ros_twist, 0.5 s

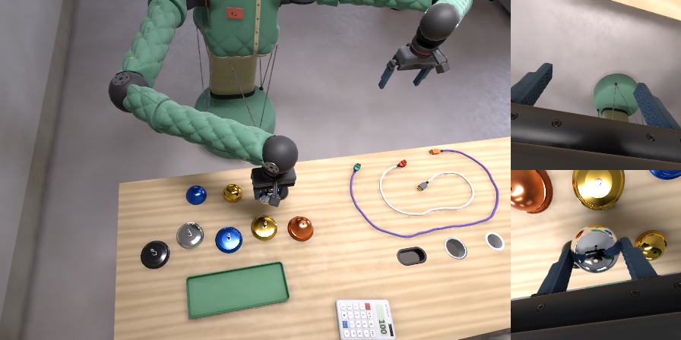R 923 -55 90, 0 0 -100, 0 -100 0, 63. L 672 399 233, 0 0 -100, 0 -100 0, 110. Camera 1291 -228 901, -48 16 -86, 18 98 8

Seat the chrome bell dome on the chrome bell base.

right_twist: {linear: {x: 0.058, y: -0.227, z: 0.000}, angular: {x: 0.00, y: 0.00, z: 0.00}}
right_gripper: {position: 0.054}
left_twist: {linear: {x: 0.000, y: 0.001, z: 0.000}, angular: {x: 0.00, y: 0.00, z: 0.00}}
left_gripper: {position: 0.110}
